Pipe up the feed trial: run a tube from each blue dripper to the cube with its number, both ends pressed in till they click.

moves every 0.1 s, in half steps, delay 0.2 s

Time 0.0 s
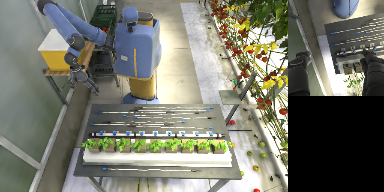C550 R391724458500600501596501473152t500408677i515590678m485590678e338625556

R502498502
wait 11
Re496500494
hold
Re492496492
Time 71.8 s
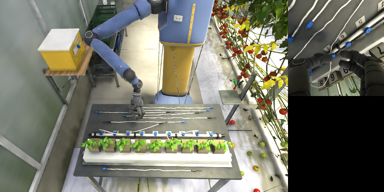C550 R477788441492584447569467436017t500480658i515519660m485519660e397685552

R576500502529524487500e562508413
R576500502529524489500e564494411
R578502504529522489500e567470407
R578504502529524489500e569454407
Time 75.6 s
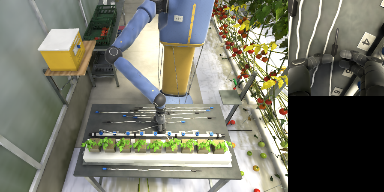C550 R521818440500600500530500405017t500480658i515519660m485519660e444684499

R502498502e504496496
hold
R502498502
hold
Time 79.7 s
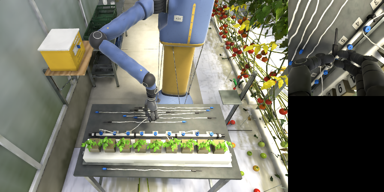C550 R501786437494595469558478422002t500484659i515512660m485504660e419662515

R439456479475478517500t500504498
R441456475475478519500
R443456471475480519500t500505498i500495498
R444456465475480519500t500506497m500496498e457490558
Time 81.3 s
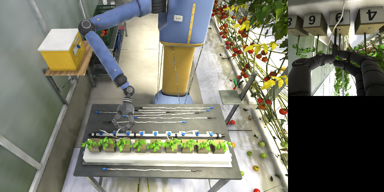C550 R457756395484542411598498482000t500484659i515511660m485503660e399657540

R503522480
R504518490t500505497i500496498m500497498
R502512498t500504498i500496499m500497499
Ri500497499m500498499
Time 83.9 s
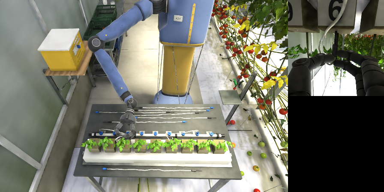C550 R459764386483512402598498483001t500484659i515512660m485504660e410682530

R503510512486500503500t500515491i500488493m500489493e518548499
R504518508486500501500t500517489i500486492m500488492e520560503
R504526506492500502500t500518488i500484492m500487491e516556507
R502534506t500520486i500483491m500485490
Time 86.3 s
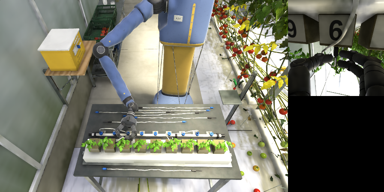C550 R459773389483502402598498483017t500479659i515519660m485518660e414696531

Rt500502499m500498500
hold
R502494506i500499500
R505492514
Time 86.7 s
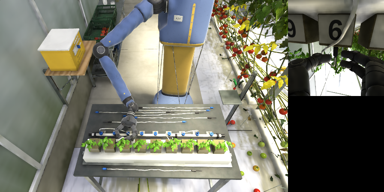C550 R460773389483502401599498483024t500476659i515523660m485523660e415696531

R507492522
R511492529
R516492535
R526492543500496494500e487498515
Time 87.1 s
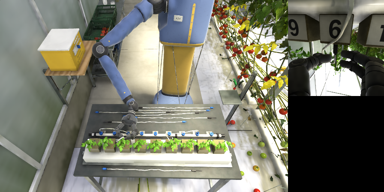C550 R460772392483502401598498483022t500477659i515522660m485522660e413695532

R534492550503494486500t500502500i500497500m500497500e481490519
R538492548507490478500t500503499i500497499m500497499
R540498542509486472500t500502500i500498500m500498500
R538500536512486469500t500504498i500496499m500496499
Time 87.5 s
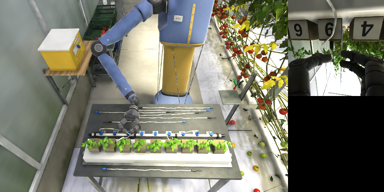C550 R466771402486506401599491486020t500478659i515521660m485521660e410694536

R535500530516488469500t500500501i500499500m500499500
R537498526518488469500t500503499i500497499m500497499e471462527
R539500526520488469500t500499501i500501501m500501501e475462523
R541500526522490469500e477466523
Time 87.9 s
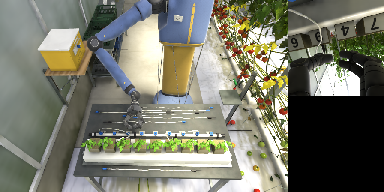C550 R474771409498517402595469492015t500481658i515518659m485518659e403690543

R543500526522492469500e479470521
R545502524523494471500i500501500m500501500e483472515
R547504524525496473500e488472509
R549502522527498473500e492472502
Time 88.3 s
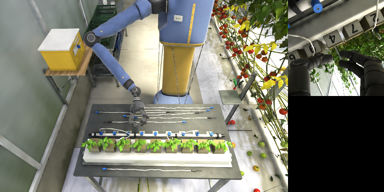C550 R484773415509531405585448491016t500480658i515518660m485518660e399683548

R551504523529500475500
R555504523531504478500
R559504523531506478500
R561506523531508480500e514480469
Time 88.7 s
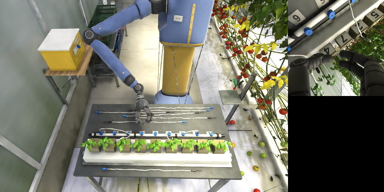C550 R495775420517547413574436479016t500480659i515519660m485519660e397678548

R563506525533510484500e520478457
R565504521533512486500e529482447
R567508523535514488500e537484438
R569506523535516490500e548490430
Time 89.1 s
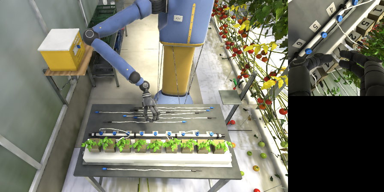C550 R508777426519563425562433459016t500480659i515519660m485519660e400674541

R571508524532520492500e556492423
R571508524532522496500e568494413
R571508524532522498500e576494412
R571510524532522498500e586494412
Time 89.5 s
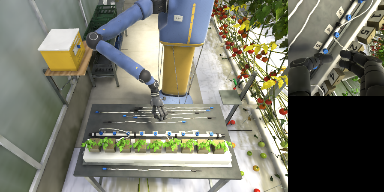C550 R522780431516578440549441436016t500480659i515519660m485519660e410672527

R571510524532524500500
R571510526532524502500
R571510524530524501500
R573512524530526501500e598500431
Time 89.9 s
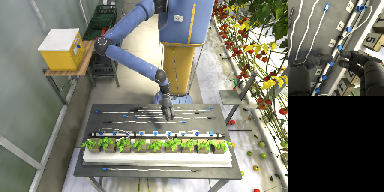C550 R537783437508590457535457417016t500480659i515519660m485519660e427671508

R571516524530526503500
R571516524530524501500e597502445
R569520523528524499500e591488450
R569528521528524499500e588500458
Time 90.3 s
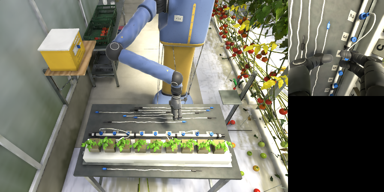C550 R551787442501597477518478404016t500480659i515519660m485519660e448672493

R565540523526522499500e577530472
R549548518518516499500e555544487
R531554512510508498500e536544496
R516548507
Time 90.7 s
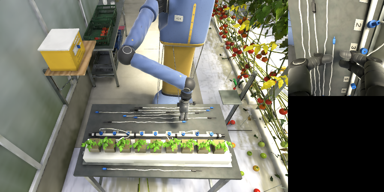C550 R565794448499600497501497400016t500480659i515519660m485519660e467673485

R506540504
R502520502
R502504502
hold
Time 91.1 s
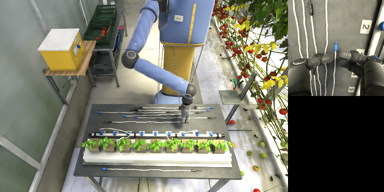C550 R568805449500600500499500400016t500480659i515519660m485519660e473681484

hold
R502498502500502500500
hold
hold
hold
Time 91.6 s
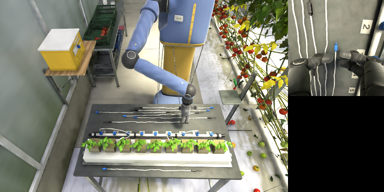C550 R568805449500600500498500400016t500480659i515519660m485519660e473682484

R502520502
R500542502
R500546502
R500536500e508520502
R500528502e508514500
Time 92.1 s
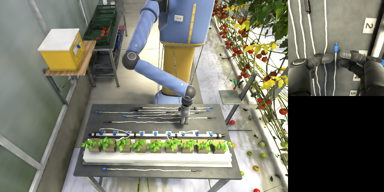C550 R568810449500600500498500400016t500480659i515519660m485519660e473685485

R502522502
R502518502
R500514502
hold
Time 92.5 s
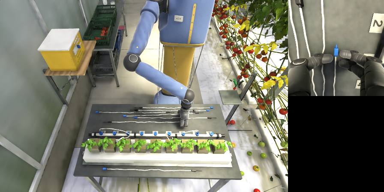C550 R567817449500600500498500400016t500480659i515519660m485519660e475688486

R502502502
Rt500504500i500496500m500496500
Rt500505500
Ri500496500m500496500
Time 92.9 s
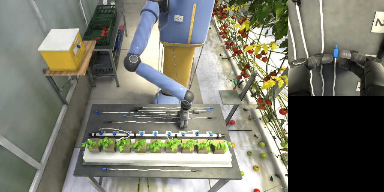C550 R567819449500600500498500400016t500480658i515518660m485519660e475690486

R502502504t500503501i500496501m500496501
Rt500498501i500501501m500496501
Rm500496501
Rm500495500
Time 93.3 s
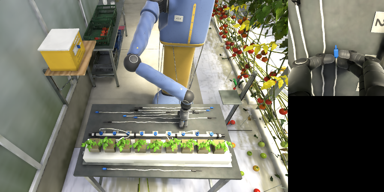C550 R567819448500600500498500400007t500485658i515515660m485514660e475690486

Rm500495500
Rm500495500
Rm500495500
Rm500496500
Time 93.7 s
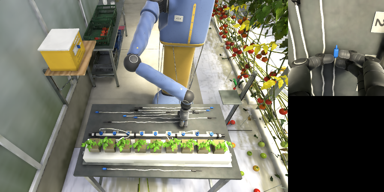C550 R567819448500600500498500400006t500483658i515515660m485509660e475690486

Rt500500501m500499500
Rt500503499i500498499
Rt500505498i500496499m500498499
Rt500506497i500495498m500496498
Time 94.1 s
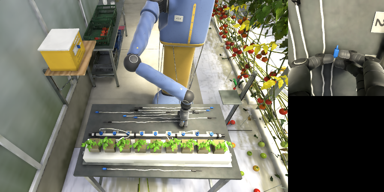C550 R567819448500600500498500400005t500483658i515515660m485506660e475690486

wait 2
Rt500505498
R502500504i500495499
R502488504
R500472504
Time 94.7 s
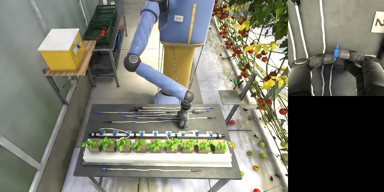C550 R567819448500600500498500400002t500485657i515514659m485505659e475690486

R498456500498496500500t500504499i500496499m500497499
R498448500496492500500t500502500i500497499m500499500
R498450500490484498500e472464501
R496456498482476497500t500503499m500498499
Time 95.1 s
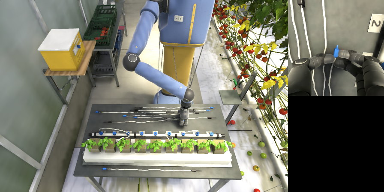C550 R567814449500600499499499400002t500485658i515514660m485505659e473687486

R494464498480472497500
R494470500480470497500
R492472498478470499500t500504498i500496498m500497498
R490472496478472499500t500505498
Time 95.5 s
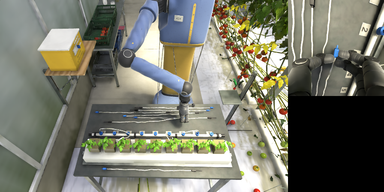C550 R566804448504599488516488402003t500485659i515515660m485505660e466680487

R490474496478472501500i500495498m500496498e455480516
R490476498478472501500t500506497e461480516
R486476495478472503500i500494497m500495497
R486476493478472505500t500506497
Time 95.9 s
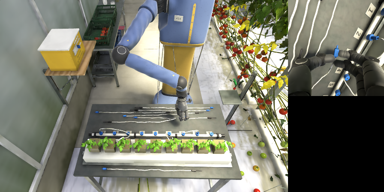C550 R563799446508596473537472411002t500485658i515515660m485505660e457675490

R484478493476472505500
R484480491476474505500
R483482489476474507500e457490524
R483482489476474507500e457488526
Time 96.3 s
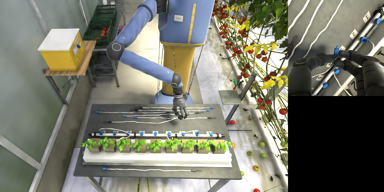C550 R560794444513590459556459428001t500486658i515515660m485505660e448671494

R483482489476476509500e459492526
R483484489476476509500e461492526
R483488489473476511500
R481486487473476511500
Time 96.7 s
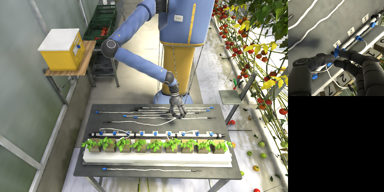C550 R556790441517582446571451449001t500486658i515515660m485505660e440669498

R483486487473478511500
R483488485473478513500e469510528
R485488485473478515500e464526534
R483490485471480515500e462540540
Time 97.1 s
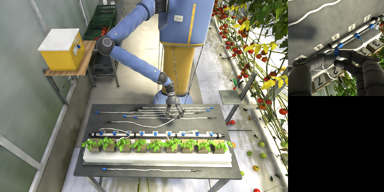C550 R551787438521572434582450472001t500486658i515515660m485504660e433667503

R483492485471482515500e462550544
R483490481471482515500e466556546
R485492481471482517500e478554537
R485494479469484516500e484554533
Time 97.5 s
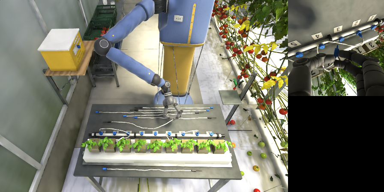C550 R547785434524561424590457494001t500486658i515515660m485504659e425674511

R489498479469484516500e493556528
R489502477469486518500e495562530
R489504475469488518500e505560520
R491506478469488518500e509556516
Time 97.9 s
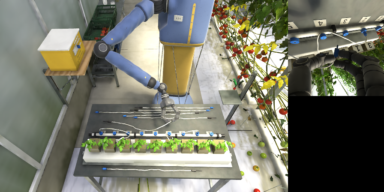C550 R544783429528547416594470514001t500486658i515515660m485504659e422685518

R495510478469488518500e511562519
R495514478469490520500e519558511
R497518478469492520500e530548495
R499524476471494521500e539544488
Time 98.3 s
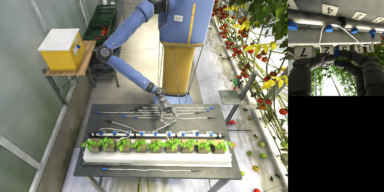C550 R541785423530532410595489528001t500486658i515515660m485504659e423697522

R501530476477496515500e537542490
R501530480486498509500e530534493
R501528488t500505497m500497498e520526497
R502522496t500503498i500496498m500498499e514520499
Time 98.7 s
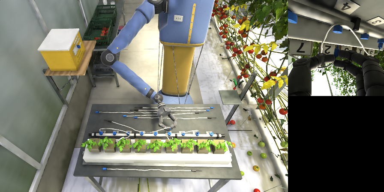C550 R540790417531518407594508533001t500486658i515515660m485504659e430706520

R502512500t500502499m500499500e508512498
hold
hold
hold
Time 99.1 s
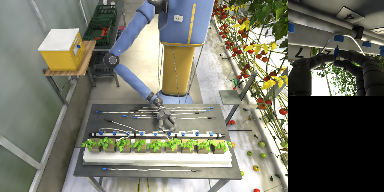C550 R540795415531516406594511533002t500485658i515515660m485504660e433710520

hold
hold
hold
hold
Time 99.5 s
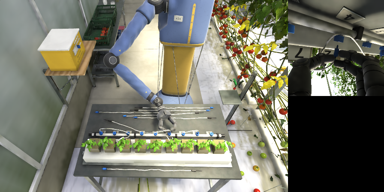C550 R540795415531516406594511533002t500485659i515515660m485505660e433710520

R502502502496500498500e504518510
R500508504492500496500e505534520
R500510506m500498499e503534522
R502510504e499526520
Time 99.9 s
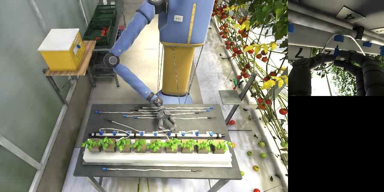C550 R540796415531515406594511533002t500485659i515515660m485505660e433711520

R502506506
R502504508i500496499
R502502508t500504498
Ri500495498
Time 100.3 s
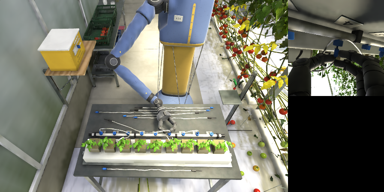C550 R540798415531512406594510532002t500485659i515515660m485504660e433717524

Rt500505497m500497498
Rt500506497i500494497m500496498
hold
Rt500509496i500492496m500495497
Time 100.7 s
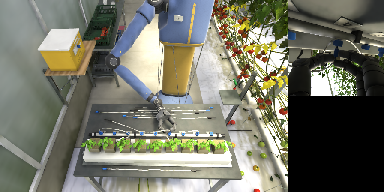C550 R540798416531512406594510532002t500485659i515515661m485504660e433717525

R502500502502500496500t500516490i500486492m500489493
R502500502502500490500t500524484i500479487m500482488
R502508502502500492500t500525482i500477486m500481487
R502516504
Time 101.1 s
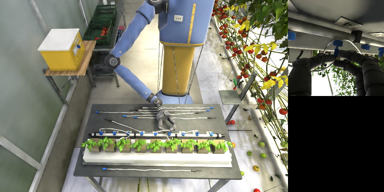C550 R539798416531512406594509532000t500486658i515514661m485503659e433717525

R504524506m500481487
R504532506
R504534506
R504528506
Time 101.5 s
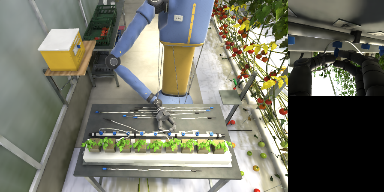C550 R539799416531511406595505532000t500488658i515513660m485502659e434719526

hold
R504528504i500477486
R504514504e506504496
R504500504
